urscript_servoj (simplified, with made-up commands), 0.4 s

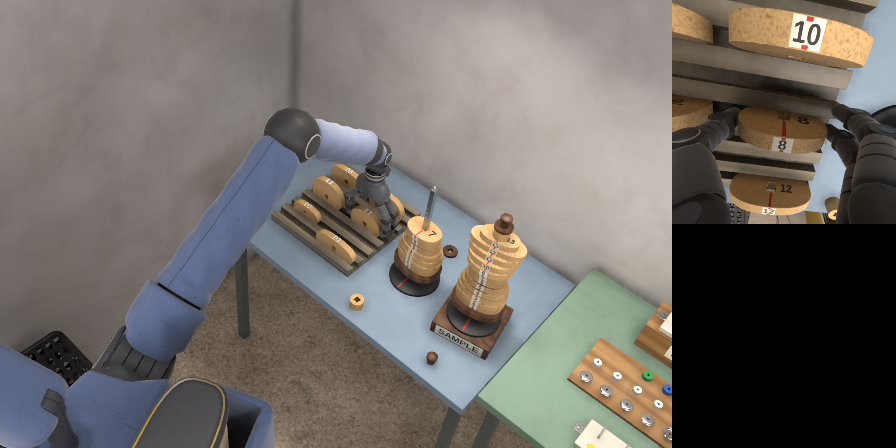R joints 27 124 -123 73 1 46 -87, -208 -1110 57, 0 -1 -100, -94 35 0, 112, tips 0 -67 177, 15 73 178, -15 63 180. Torso joints 501. Base. Camera -445 397 1645, 15 -67 -73, -96 -29 7
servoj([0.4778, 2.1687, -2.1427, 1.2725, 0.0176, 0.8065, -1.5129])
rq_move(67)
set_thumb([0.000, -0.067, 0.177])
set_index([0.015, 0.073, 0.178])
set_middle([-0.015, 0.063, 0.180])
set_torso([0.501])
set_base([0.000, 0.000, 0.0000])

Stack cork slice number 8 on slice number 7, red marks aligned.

servoj([0.4515, 2.1930, -2.1228, 1.2809, 0.0194, 0.8261, -1.5122])
rq_move(92)
set_thumb([0.000, -0.056, 0.177])
set_index([0.015, 0.072, 0.178])
set_middle([-0.015, 0.048, 0.180])
set_base([0.000, 0.000, 0.0001])
